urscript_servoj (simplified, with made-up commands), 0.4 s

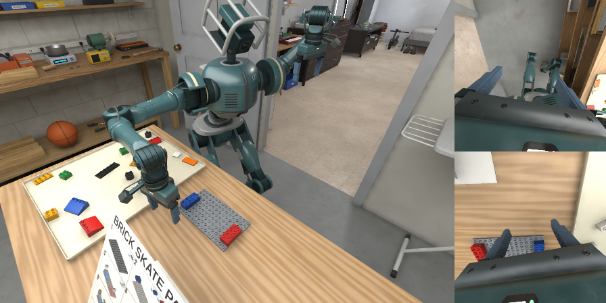R joints 94 75 -88 84 -89 96 74, 446 -497 74, 0 1 -100, -91 -42 -1, 82. L joints -18 135 62 111 -37 100 -122, 296 192 321, 0 0 -100, 0 -100 0, 110. Torso joints 267. Base. Camera 913 -559 626, -68 41 -60, 52 85 0
right: servoj([1.6490, 1.3168, -1.5410, 1.4704, -1.5566, 1.6721, 1.2935])
right: rq_move(65)
left: servoj([-0.3170, 2.3631, 1.0832, 1.9318, -0.6389, 1.7480, -2.1251])
left: rq_move(0)
set_torso([0.267])
set_base([0.000, 0.000, 0.0000])

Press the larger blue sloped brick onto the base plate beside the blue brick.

right: servoj([1.6426, 1.5395, -1.5102, 1.4938, -1.5755, 1.7053, 1.0188])
set_base([0.000, 0.000, 0.0001])
